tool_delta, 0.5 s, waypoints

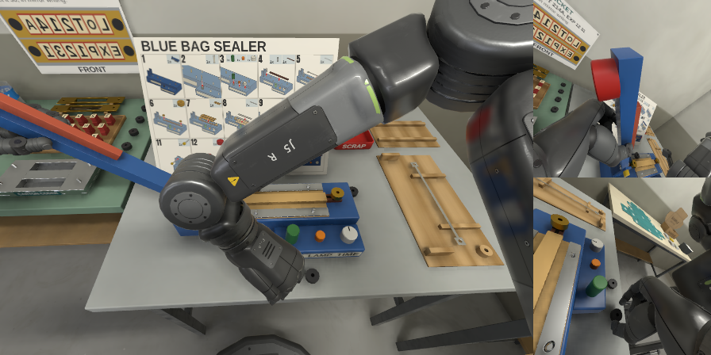R 22 413 125, -1 100 0, 89 1 -46, 17, tips 15 24 124, 15 70 126, 7 42 72, -10 42 64, -21 39 59. L -290 204 246, 98 17 4, 4 0 -100, 16, tips 14 -25 124, 15 -66 126, 6 -45 62, -10 -43 55, -22 -41 51. Base. Head -4 40. Camera 446, 1 77 64, 100 -2 0

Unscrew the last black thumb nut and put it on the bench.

R519483425500501577501t500500500i500499500m499501503r500498502l500500501 L501501500500500500485t504485496i502516496m500500500r500500500l500500500 B500500500
